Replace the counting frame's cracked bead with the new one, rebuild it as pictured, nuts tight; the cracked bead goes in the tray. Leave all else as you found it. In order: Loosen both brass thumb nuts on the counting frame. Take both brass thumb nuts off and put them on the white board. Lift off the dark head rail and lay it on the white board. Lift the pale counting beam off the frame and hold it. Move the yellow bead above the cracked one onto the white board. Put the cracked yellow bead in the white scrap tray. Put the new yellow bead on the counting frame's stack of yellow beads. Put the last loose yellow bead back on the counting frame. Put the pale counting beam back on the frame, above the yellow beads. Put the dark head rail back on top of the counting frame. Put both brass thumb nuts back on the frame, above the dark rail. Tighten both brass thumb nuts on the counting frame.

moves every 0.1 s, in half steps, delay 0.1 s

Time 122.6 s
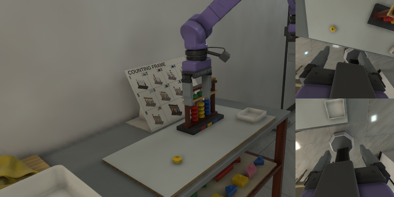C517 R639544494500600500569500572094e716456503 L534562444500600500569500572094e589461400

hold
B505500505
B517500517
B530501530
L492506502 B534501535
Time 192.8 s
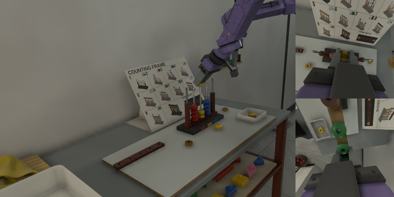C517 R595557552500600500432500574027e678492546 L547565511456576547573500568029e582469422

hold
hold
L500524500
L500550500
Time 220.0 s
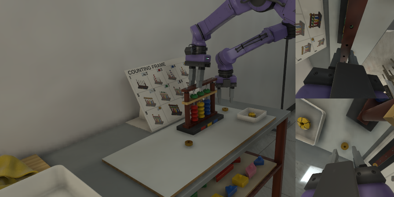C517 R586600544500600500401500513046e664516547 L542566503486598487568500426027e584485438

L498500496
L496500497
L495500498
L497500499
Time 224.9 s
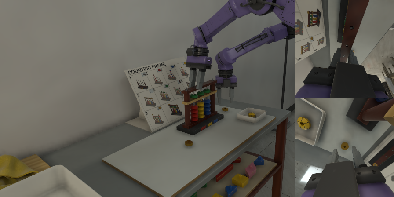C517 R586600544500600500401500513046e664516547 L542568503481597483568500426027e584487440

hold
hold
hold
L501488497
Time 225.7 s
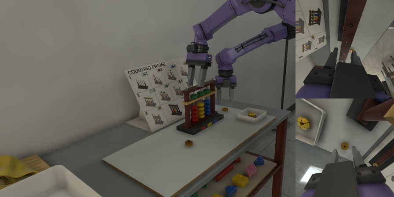C517 R586600544500600500401500513046e664516547 L542564503481597483568500427044e584486439

L477478431511460495500
L466490405514444493500
L462496387518434491500
L457498376521426492500
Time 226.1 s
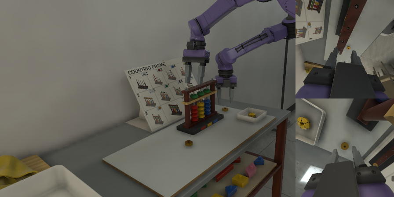C517 R586600544500600500401500513046e664516547 L539560493487598485582502443044e583479433

L458498374523424492500
L458506378523422492500
L462520387522420490500
L466544405518416491500
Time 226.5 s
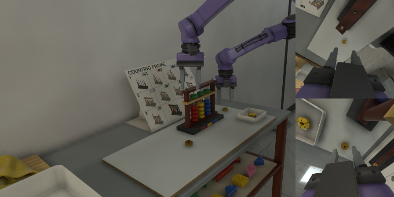C517 R586600544500600500401500513046e664516547 L532561474495600494598503480044e580469418

L473570429511412495500
L483596455505410497500
L491618476502410499500
L498630490501412502500
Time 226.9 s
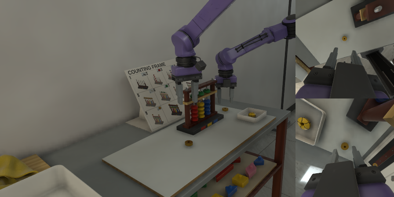C517 R586600543500600500401500513046e664516547 L528571463500600499596500527044e577468413

L497636495501412502500
L498626496499420503500
L499608498501432502500
L500578500501450502500
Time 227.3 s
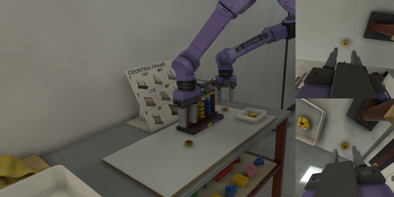C517 R586600544500600500401500513046e664516547 L527592462500600499574501567044e574477423

L500548500501470502500
hold
L502508499500494500500
hold
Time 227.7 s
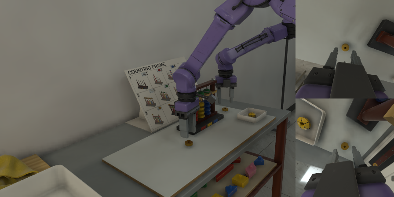C517 R586600544500600500401500513046e664516547 L527600462499600499561501579044e573483427

hold
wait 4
R500518500 L501512502
R500538500 L501526502
R500556500 L502540504
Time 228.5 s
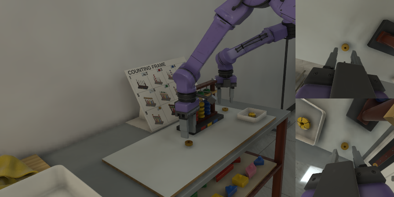C517 R586600544500600500401500513046e664516547 L527600462500600499561501580044e573483427

R501558502 L500544504502500499500
R500544500 L501544502
L501540502
R500508500500498500500 L500528500
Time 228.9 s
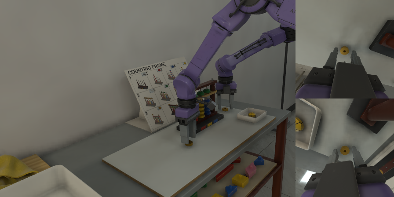C517 R586609544500600500401500513046e663520547 L528606462500600500561500579044e571487429

L500516500
L500506500
R500500500500500500500
hold
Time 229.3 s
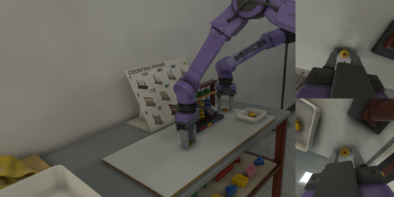C517 R586610544500600500401500512046e662520546 L528610462500600500561500580044e570490430

hold
R500500500500500500460 L500500500500500500460
R500500500500500500460 L500500500500500500460
R500500500500500500460 L500500500500500500468
R500500500500500500490
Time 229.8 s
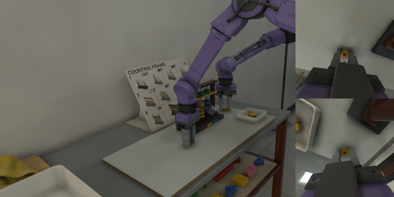C517 R586610544500600500401500513027e662520546 L528610462500600500561500580027e570490430

R500496500500500500490 L500494500
R500476500500500500490 L500472500
R500448500500496500500 L500444500500496500500
R500410500500480500500e521460508 L500404500500474500500
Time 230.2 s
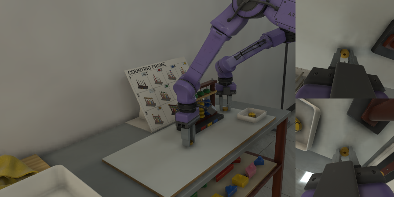C517 R586609544500600500401500513027e662520546 L528609462500600500561500580027e570490429

R502380499500460500500e524452509 L502374499500448500500
R501362497500440500500e526450508 L502354499500424500500
R502356499499430498500e524450504 L502348499500412500500
R500354500499424498500e521454501 L502346499500406500500
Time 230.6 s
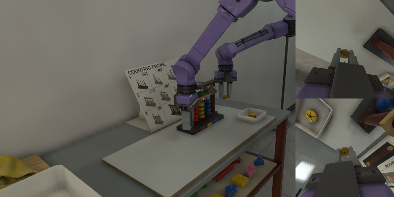C517 R586591544500600500400500492027e666513548 L528590462499600500538500593027e576479427

R499354498499422498500 L502348504499404498500
R491362491500420500500 L503362516499402498500
R480374481500418500500 L505382535499400498500e549476506
R461406465500414500500 L508420565500400500500e526496512
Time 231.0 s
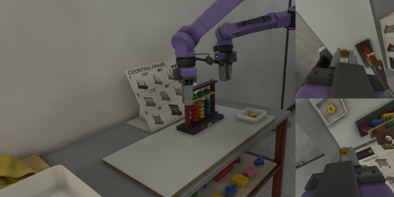C517 R585569543500600500412500452027e669506548 L528567463500600500488500599027e588469426

R445438449500408500500 L510452592500398500500e500514518
R426472431500406500500 L514482615502398499500e482532528
R413494419500406500500 L516500627502398499500e471548536
R417508422500416500500 L517508620502410499500e468552535
